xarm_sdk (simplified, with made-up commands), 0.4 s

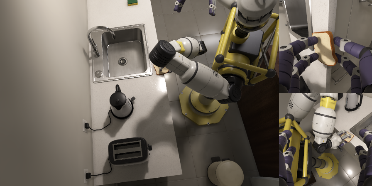R 391 -51 471, -10 79 -60, 95 -9 -29, 202, tips 29 -117 235, 29 116 235, -29 116 235, -29 -116 235. L 501 169 12, 68 37 -64, -56 -31 -77, 44, tips 29 35 235, 29 -35 234, -29 -35 234, -29 35 234. Camera 316 952 1527, 18 -31 -93, -93 -36 -6
right.set_servo_cartesian([390.9, -51.0, 471.2, -154.4, -48.5, 64.8])
right.set_gripper_position(850)
right.move_thumb(29.5, -116.6, 234.6)
right.move_index(29.5, 116.4, 234.7)
right.move_middle(-29.5, 116.4, 234.7)
right.move_ring(-29.5, -116.4, 234.7)
left.set_servo_cartesian([501.4, 168.6, 12.1, -129.8, 0.0, -61.5])
left.set_gripper_position(187)
left.move_thumb(29.5, 35.0, 234.7)
left.move_index(29.5, -34.9, 234.3)
left.move_middle(-29.5, -34.9, 234.3)
left.move_ring(-29.5, 34.9, 234.1)

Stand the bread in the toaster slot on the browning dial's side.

right.set_servo_cartesian([391.1, -50.9, 471.3, -154.4, -48.5, 64.8])
right.move_index(29.5, 116.3, 234.7)
right.move_middle(-29.5, 116.3, 234.7)
right.move_ring(-29.5, -116.3, 234.7)
left.set_servo_cartesian([502.0, 169.1, 18.0, -130.0, 0.4, -62.0])
left.set_gripper_position(85)
left.move_thumb(29.5, 21.2, 234.7)
left.move_index(29.5, -22.5, 234.4)
left.move_middle(-29.5, -22.5, 234.4)
left.move_ring(-29.5, 23.9, 234.1)
